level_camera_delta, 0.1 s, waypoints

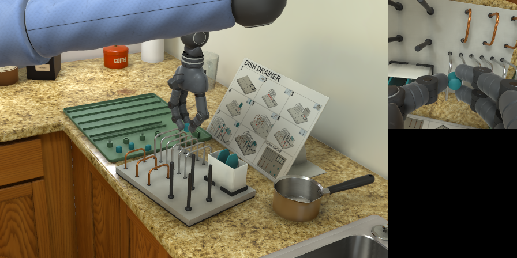R 12 639 1387, -2 100 3, -69 -4 72, 7, tips 0 -16 176, 15 13 178, -15 15 178. Base. Camera 839, 2 43 90, 100 -4 0

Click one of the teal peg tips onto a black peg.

R521500452499505500493t500506498i500496498m500495498 B500500500
